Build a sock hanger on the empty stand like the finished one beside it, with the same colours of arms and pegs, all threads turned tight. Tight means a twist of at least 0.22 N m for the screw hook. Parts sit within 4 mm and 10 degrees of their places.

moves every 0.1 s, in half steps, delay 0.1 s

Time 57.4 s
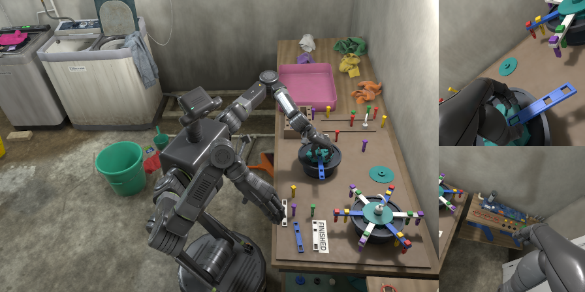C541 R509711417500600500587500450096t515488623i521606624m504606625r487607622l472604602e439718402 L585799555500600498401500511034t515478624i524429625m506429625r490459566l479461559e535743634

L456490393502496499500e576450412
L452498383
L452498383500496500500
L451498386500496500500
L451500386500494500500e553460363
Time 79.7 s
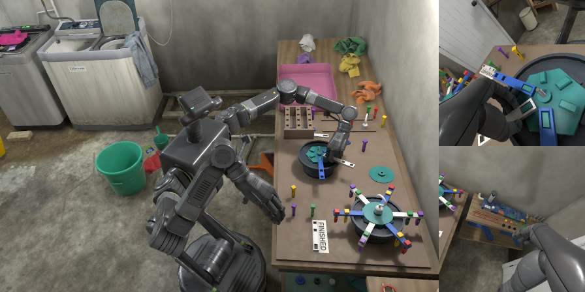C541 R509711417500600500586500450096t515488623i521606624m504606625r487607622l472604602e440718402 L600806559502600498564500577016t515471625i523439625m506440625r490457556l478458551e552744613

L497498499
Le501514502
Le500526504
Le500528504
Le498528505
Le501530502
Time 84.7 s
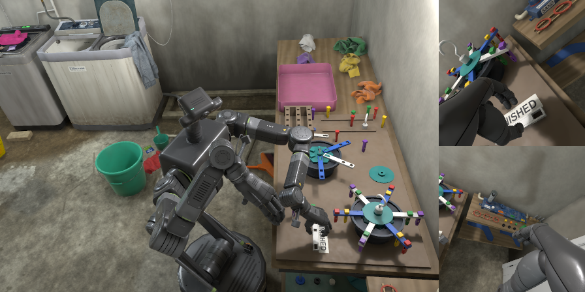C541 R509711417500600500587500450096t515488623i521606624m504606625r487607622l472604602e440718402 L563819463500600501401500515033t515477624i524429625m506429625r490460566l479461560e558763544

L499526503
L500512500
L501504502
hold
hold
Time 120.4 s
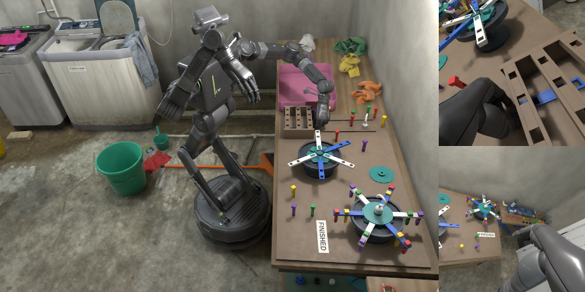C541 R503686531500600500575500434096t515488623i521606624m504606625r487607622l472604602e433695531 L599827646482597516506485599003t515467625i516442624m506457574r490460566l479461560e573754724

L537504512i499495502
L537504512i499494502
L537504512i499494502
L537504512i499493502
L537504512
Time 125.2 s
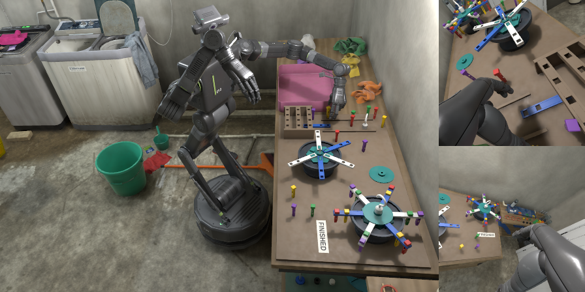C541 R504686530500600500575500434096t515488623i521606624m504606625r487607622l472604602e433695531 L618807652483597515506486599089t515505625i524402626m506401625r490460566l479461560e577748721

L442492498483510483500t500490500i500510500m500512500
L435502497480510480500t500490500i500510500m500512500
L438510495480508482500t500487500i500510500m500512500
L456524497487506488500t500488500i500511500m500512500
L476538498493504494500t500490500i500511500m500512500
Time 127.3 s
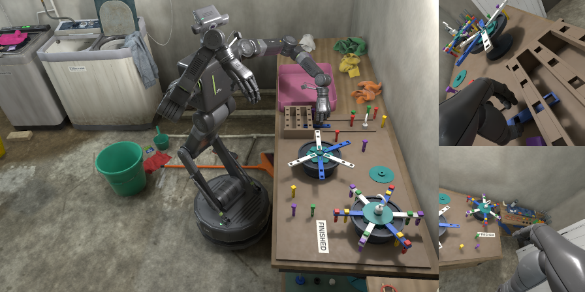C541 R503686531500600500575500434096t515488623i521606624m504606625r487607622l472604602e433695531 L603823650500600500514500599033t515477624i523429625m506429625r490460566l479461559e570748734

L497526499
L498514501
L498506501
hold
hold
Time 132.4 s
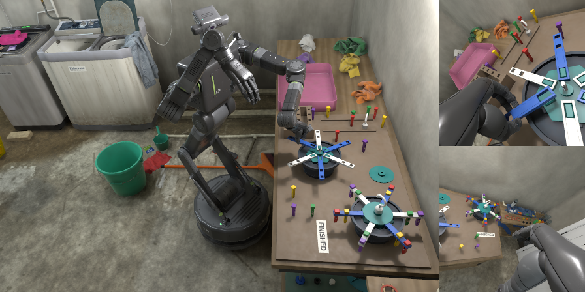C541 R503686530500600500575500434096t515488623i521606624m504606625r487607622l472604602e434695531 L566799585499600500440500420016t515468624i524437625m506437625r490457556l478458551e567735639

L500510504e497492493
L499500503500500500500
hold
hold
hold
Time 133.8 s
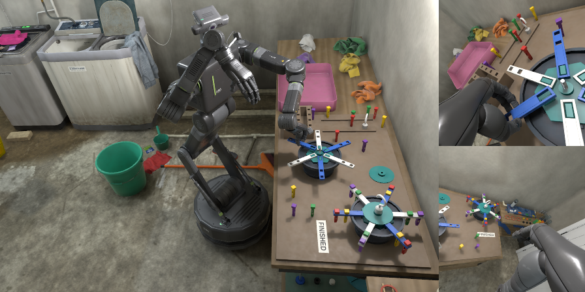C541 R503686530500600500575500434096t515488623i521606624m504606625r487607622l472604602e434695531 L566802586499600500440500420016t515468624i524437625m506437625r490457556l478458551e567733638

L499508503501502497500
L499510503
L499512503500500500500
L501512502
L501512502
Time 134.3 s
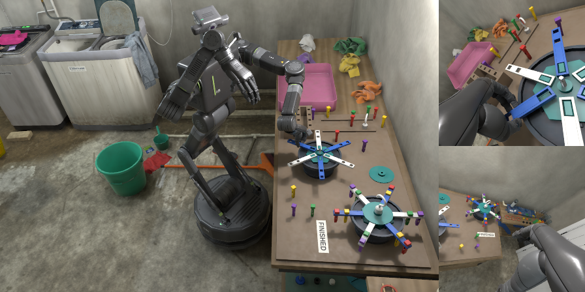C541 R503686530500600500575500434096t515488623i521606624m504606625r487607622l472604602e433695531 L566804586500600501440501420016t515468624i524437625m506437625r490457556l478458551e566734638

L499510503
hold
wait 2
Lt501486496i499508498m500507498
Lt500495499i500503499m500502499
Lt500501500i500499500m500499500
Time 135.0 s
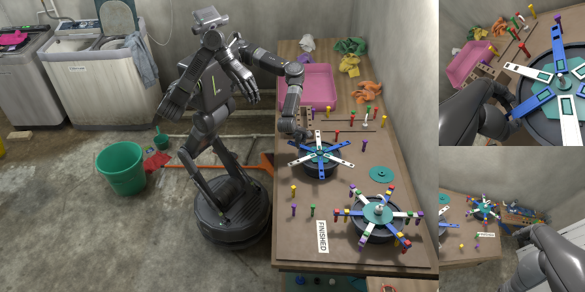C541 R503686530500600500575500434096t515488623i521606624m504606625r487607622l472604602e434695531 L566806586500600501440501420017t515469624i524437625m506437625r490457556l478458551e566736638

Lt500501500i500498500
Lt500501500i500498500m500498500
Lt500502500i500498500m500498500
Lt500506500i500495500m500494500r500501501l500501501
Lt500506500r500501502l501503503
Lr500502506l500501504
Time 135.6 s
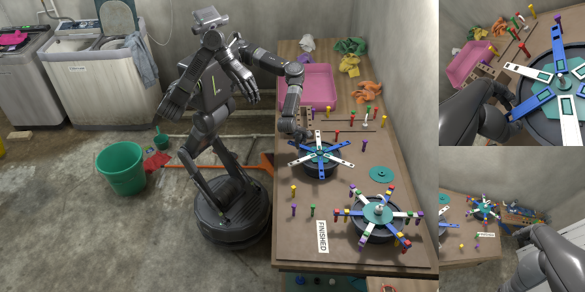C541 R503686530500600500575500434096t515488623i521606624m504606625r487607622l472604602e434695531 L566806586500600501440501420027t515474624i524432625m506432625r490458556l478459551e566736638

Lr500501504l500501503
Li500499500r500503504l500500506
L501496504r500502503
L501492504r500501503
L501472502r500500502
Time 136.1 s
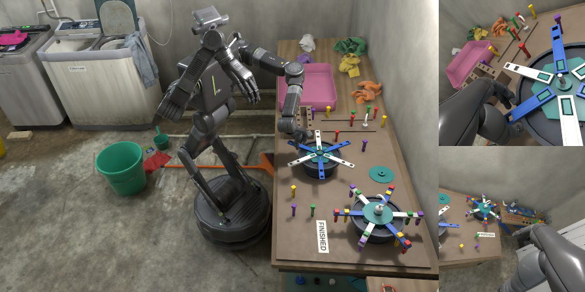C541 R503686530500600500575500434096t515488623i521606624m504606625r487607622l472604602e434695531 L566806586500600501440501420032t515477624i524429625m506429625r490461563l478461558e566736638

L499450503r500500502l501500501e504458499
L499422503r500500502e504424499
L500406504r500499501e496396495
L499396503r500499501e489386498
L501398502e482396498
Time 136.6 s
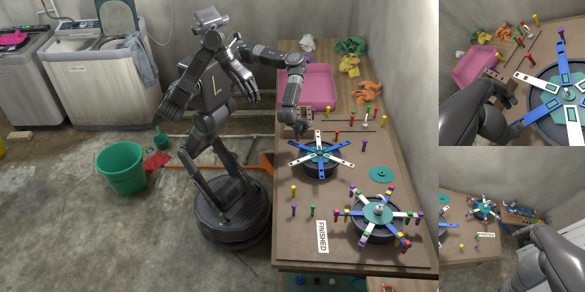C541 R503686530500600500575500434096t515488623i521606624m504606625r487607622l472604602e434695531 L566787586501600500440501420033t515477624i524429625m506429625r490460565l479461560e566716638

L501412502e484420502
L500430504e484438504
L500452504e488460502
L501468502
L501482502
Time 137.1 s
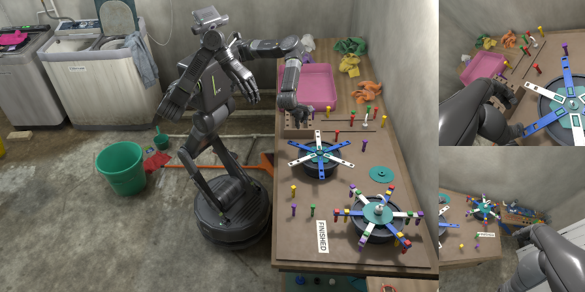C541 R503686530500600500575500434096t515488623i521606624m504606625r487607622l472604602e434695531 L566772586500600500440501420033t515477624i524429625m506429625r490460566l479461560e563702639

L501488502
hold
hold
L500498504
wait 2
B500499502
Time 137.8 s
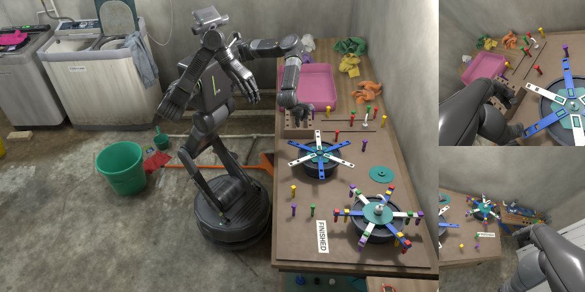C541 R503686530500600500575500434096t515488623i521606624m504606625r487607622l472604602e434695531 L566770586500600500440501420033t515477624i524429625m506429625r490460566l479461560e563701639

B500498506
B499496513
B498493520
B498490527
B498487533
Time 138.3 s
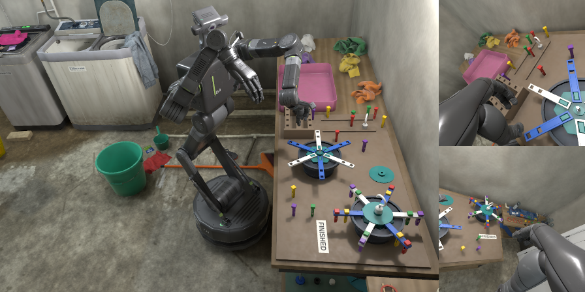C541 R507686531500600500578500438096t515488623i521606624m504606625r487607622l472604602e438695528 L567770590500600500444501417033t515477624i524429625m506429625r490460566l479461560e561702642

B498485540
B497483547
B497481552
B497479557
B497477562
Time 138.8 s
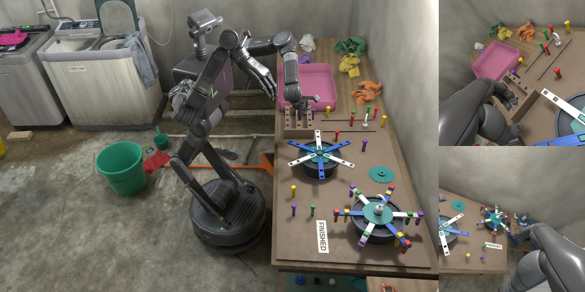C541 R521686534500600500588500453096t515488623i521606624m504606625r487607622l472604602e453695519 L569770602500600501460501408033t515477624i524429625m506429625r490460566l479461560e554702653

B497475568
B496473572
B496472576
B496472578
B497470582
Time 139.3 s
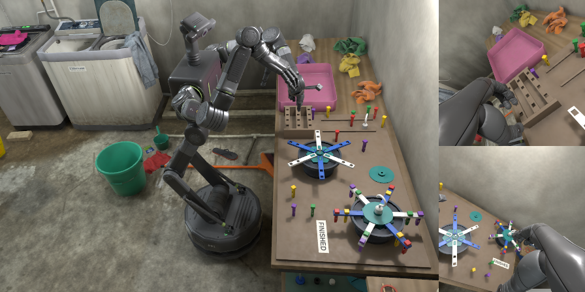C541 R539686542500600500597500478096t515488623i521606624m504606625r487607622l472604602e478695510 L568770621500600501486501401033t515477624i524429625m506429625r490460566l479461560e540702666

B497469583
B496468585
B496469586
B496468587
L497498503 B496468587
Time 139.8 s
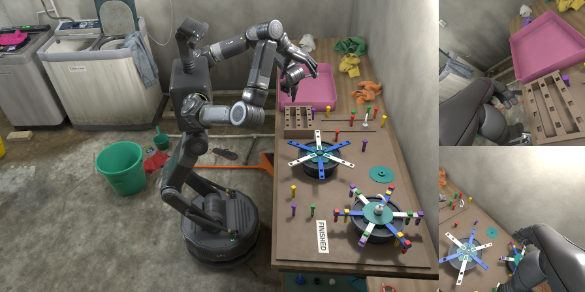C541 R557686557500600500600500506096t515488623i521606624m504606625r487607622l472604602e503695509 L562770641500600501514501401033t515477624i524429625m506429625r490460566l479461560e524702675

B496468585
B497469585
B497469584
B496470581
B496471578
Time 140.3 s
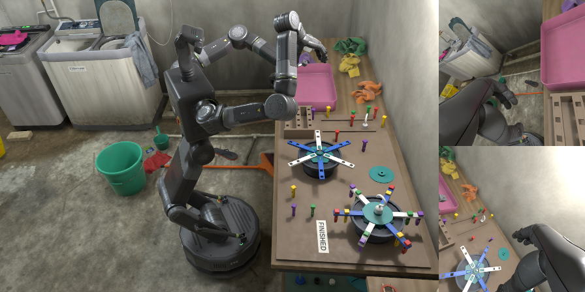C541 R571687580500600500592500539096t515488623i521606624m504606625r487607622l472604602e540695518 L548770661500600500547501412033t515477624i524429625m506429625r490460566l479461560e498702680

B496473575
B497474571
B497476566
B497478561
B497479557
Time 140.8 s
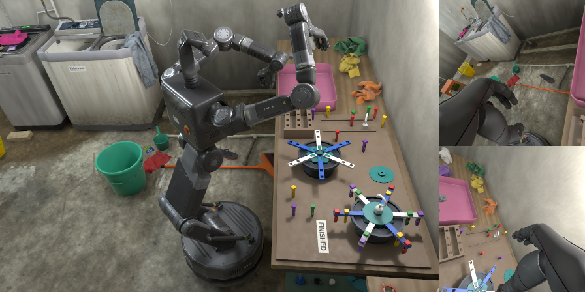C541 R575686600500600500579500561096t515488623i521606624m504606625r487607622l472604602e561695532 L532770672500600500568501426033t515477624i524429625m506429625r490460566l479461560e479702678

B497481551
B497484545
B498486539
B498488533
B498490526
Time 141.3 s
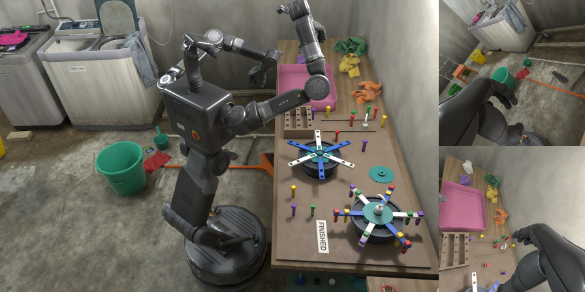C541 R575686611500600500569500573096t515488623i521606624m504606625r487607622l472604602e571695541 L522770676500600500578501437033t515477624i524429625m506429625r490460566l479461560e470702675

B499493519
B499495512
hold
hold
hold
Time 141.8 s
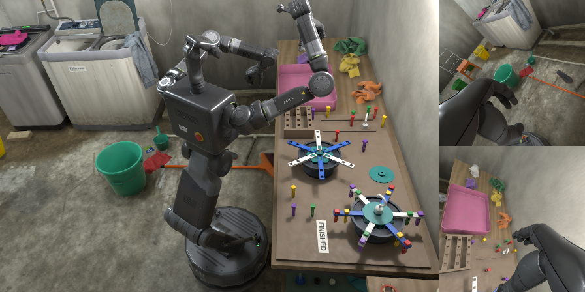C541 R575686615500600500565500576096t515488623i521606624m504606625r487607622l472604602e575695546 L519770677500600500581501441033t515477624i524429625m506429625r490460566l479461560e466702673

hold
hold
hold
R497500499 L497502499e500514504
R496510500e501514502 L496512500e499540513
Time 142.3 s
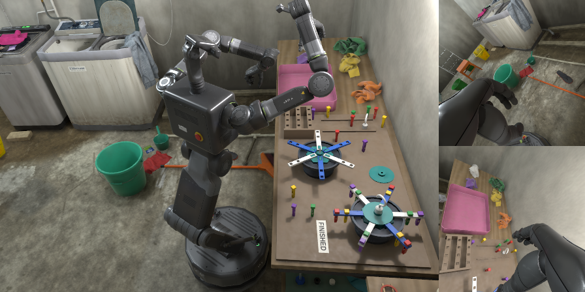C541 R575686615500600500565500576096t515488623i521606624m504606625r487607622l472604602e575695546 L519770677499600500581501441033t515477624i524429625m506429625r490460566l479461560e466702673

R494528502e501532504 L496528500e497572520
R494544502e503548503 L496544501e499588520
R498556501e505556502 L498556501e501582515
R498556501e506556500 L498558501e503566507
R498552501e505552502 L497552499e504552505
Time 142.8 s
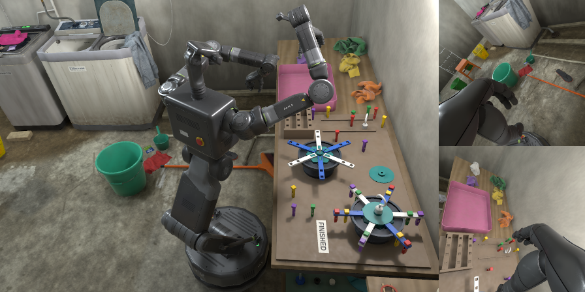C541 R575697615500600500565500576096t515488623i521606624m504606625r487607622l472604602e576703546 L519781677500600500581501441033t515477624i524429625m506429625r490460566l479461560e465717677

R497544499e504548505 L497544499500500500500e502546506
R496542500e503546503 L496542500e502544506
R496542500e504546500 L496544500e503546507
R496540500e503542503 L496540501e503542507
R495524498e501532504 L497524499e502532506
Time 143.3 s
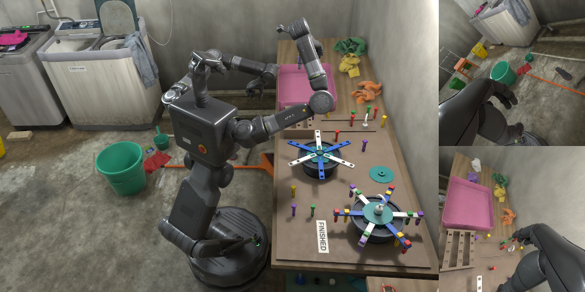C541 R576710616500600500565500576096t515488623i521606624m504606625r487607622l472604602e578718546 L519794677499600500581501441033t515477624i524429625m506429625r490460566l479461560e466732679

hold
L497496499
R493496498
hold
hold
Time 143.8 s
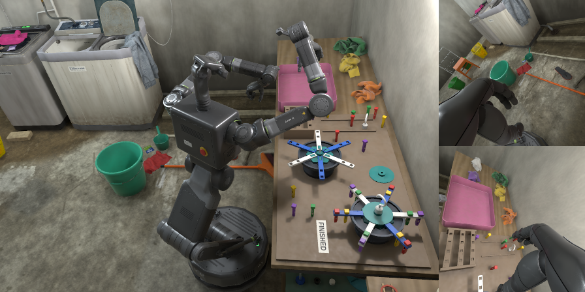C541 R575711615500600500565500576096t515488623i521606624m504606625r487607622l472604602e577720547 L519795677499600500581501441033t515477624i524429625m506429625r490460566l479461560e466733680

hold
hold
R496500501501500502500
R493502505505500507500
R489506511509498512500e503506490
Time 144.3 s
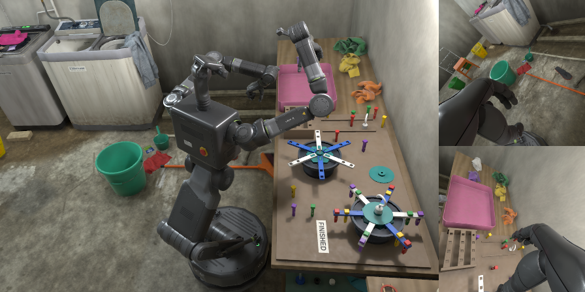C541 R575711616498600501565500576096t515488623i521606624m504606625r487607622l472604602e578720547 L519795677499600500581501441033t515477624i524429625m506429625r490460566l479461560e466734680

R487508516511498517500e503506484
R484510521513498523500e504508482
R481510524517498528500e505512479
R476510526520500535500e505514474
R472508528523502545500e505516474
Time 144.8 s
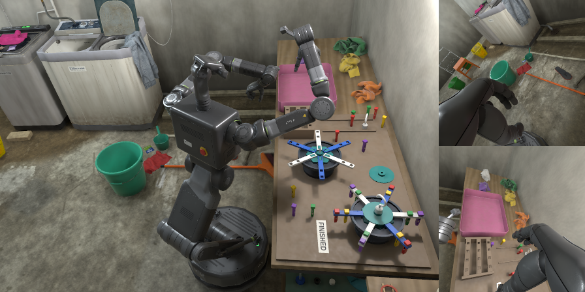C541 R571714621480597512563504577096t515488623i521606624m504606625r487607622l472604602e578722543 L519795677499600500581501441033t515477624i524429625m506429625r490460566l479461560e466733680

R469502526524504553500e504518466
R469496526527506560500e504520466
R471484526528508569500e503520463
R477474524529512577500e504528460
R488462519529518588500e502528454
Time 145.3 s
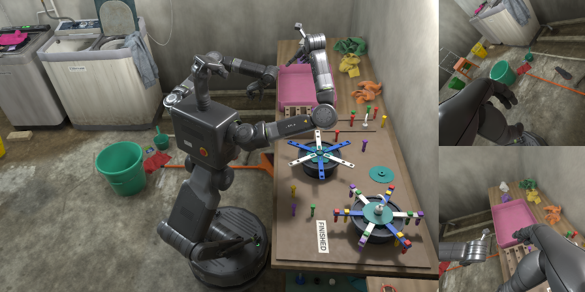C541 R562711629433565535561521576096t515488623i521606624m504606625r487607622l472604602e580727534 L519795677499600500581501441033t515477624i524429625m506429625r490460566l479461560e466734680

R503450514529522596500e500526455
R525440510529524605500e498530449
R552430502529528613500e496530450
R583430494528532620500e494530449
R617438482528534626500e491532448
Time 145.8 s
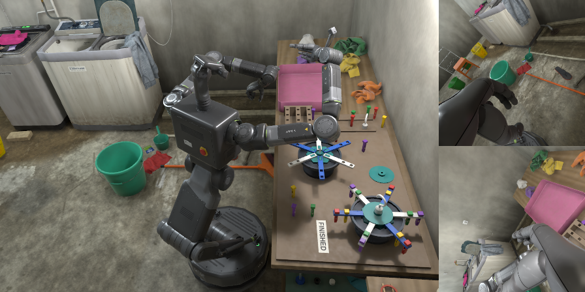C541 R569695632419490557546550574096t515488623i521606624m504606625r487607622l472604602e579733524 L519795677499600500581501441033t515477624i524429625m506429625r490460566l479461560e466733680

R652452467528536632500e489532447
R682478449530540636500e486532445
R703510431531542640500e484536446
R714550411534544641500e480534448
R719594388536548642500e476530447
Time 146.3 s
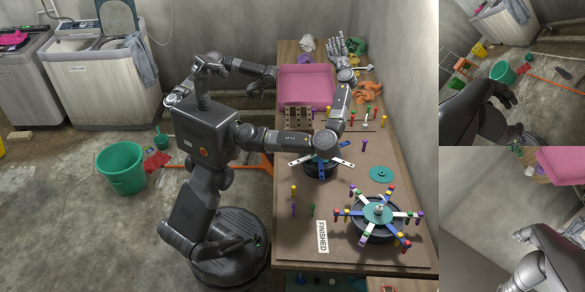C541 R621689618514418556498556583096t515488623i521606624m504606625r487607622l472604602e575742509 L519795677499600500581501441033t515477624i524429625m506429625r490460566l479461560e466734680

R705636370537550640500
R682666353541554638500
R644626361553552625500
R611552379567550611500
R578496405577546597500
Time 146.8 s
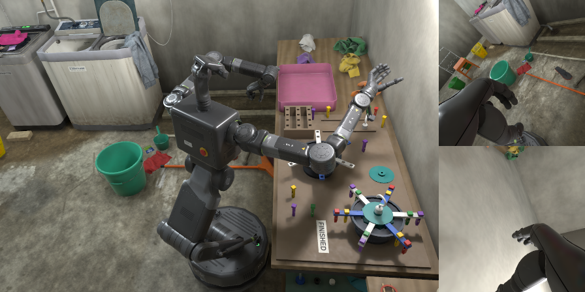C541 R665721585594468510495514599096t515488623i521606624m504606625r488607622l472604602e571747500 L519795677499600500581501441033t515477624i524429625m506429625r490460566l479461560e466734680

R552484421580542589500e511470524 Le504500500
R528492432578538584500e508468522
R507494444576534578500e508464521
R493514453569532577500e503476514
R486552456556534575500e501484508
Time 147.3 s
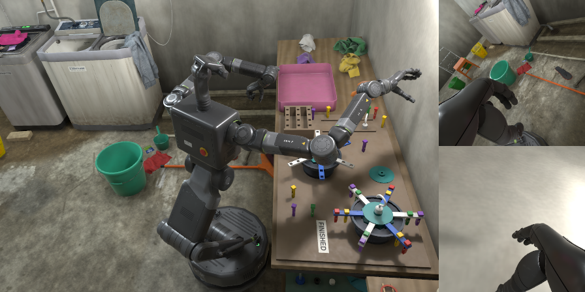C541 R675724566586548483538461584096t515488623i521606624m504606625r487607622l472604602e573741504 L519795677499600500581501441033t515477624i524429625m506429625r490460566l479461560e466734680

R481588454543536576500e502490506
R474596454536536572500e501494502
R466584459531534565500e497496497
R462570467526530559500e500498500
R462556472521528550500e497498499
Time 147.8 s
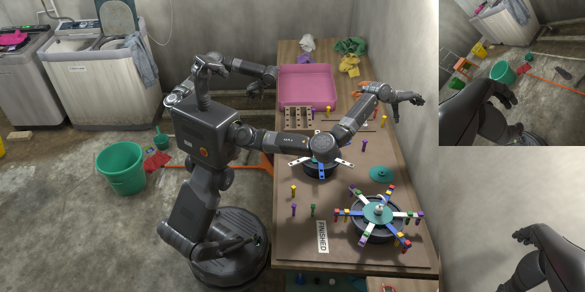C541 R668747555537592489581474552096t515488623i521606624m504606625r487607622l472604602e573739505 L519795677499600500581501441033t515477624i524429625m506429625r490460566l479461560e466734680

R464542477518524542500e500496500
R466532483513520536500
R472522489511516528500
R479516491507512519500
R485506495504508511500
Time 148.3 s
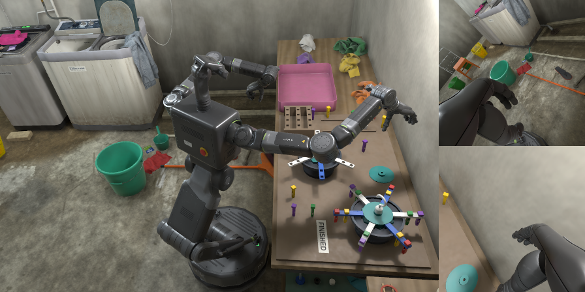C541 R659757551504600499594497534096t515488623i521606624m504606625r487607622l472604602e573738505 L519795677499600500581501441033t515477624i524429625m506429625r490460566l479461560e466734680

hold
hold
hold
R497498499
hold
R495496498
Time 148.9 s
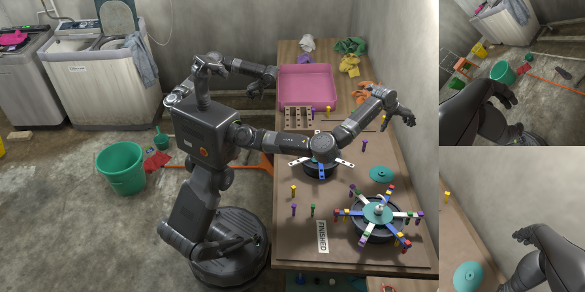C541 R658758551500600500595500532096t515488623i521606624m504606625r487607622l472604602e573739505 L519795677499600500581501441033t515477624i524429625m506429625r490460566l479461560e466734680

hold
hold
R496496500
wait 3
Rr500497501
Ri501500500m501500500r500476499l501488505
Ri502500500m502500500r501442481l504457504
